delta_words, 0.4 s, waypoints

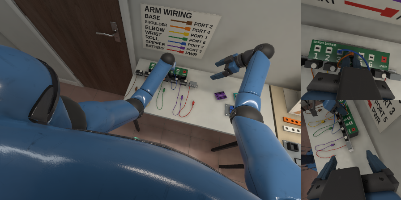R 373 619 493, -49 84 24, 44 0 90, 94. L 119 734 608, 13 87 48, 97 0 -26, 12. Camera 817, 0 90 44, 100 0 0

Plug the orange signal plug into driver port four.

L down 1 tipaway 0 open 11
